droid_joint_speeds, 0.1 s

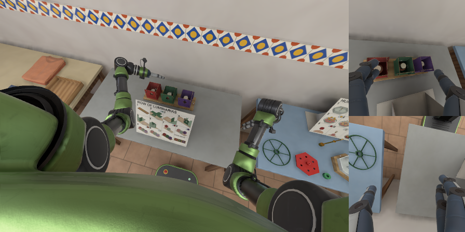R joints 12 8 107 -35 -93 -126, 508 -378 291, 0 1 -100, -26 97 1, 126, tips 0 -75 146, 12 74 147, -12 72 149. L joints 27 29 68 69 -102 53, 689 325 324, 54 -38 -75, -22 -93 30, 116, tips 0 67 145, 12 -66 146, -12 -66 147. Torso joints 833. Base. Camera 95 16 1018, 43 12 -90, 27 -96 0

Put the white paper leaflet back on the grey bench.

[-0.13, -0.04, 0.07, 0.09, -0.07, -0.05, 0.02, 0.000, 0.079, 0.002, 0.000, -0.084, -0.004, 0.000, -0.107, 0.013, 0.00, 0.00, 0.01, 0.00, 0.00, 0.01, 0.08, 0.000, 0.000, 0.000, 0.000, 0.000, 0.000, 0.000, 0.000, 0.000, 0.000, 0.000, 0.000, 0.00]
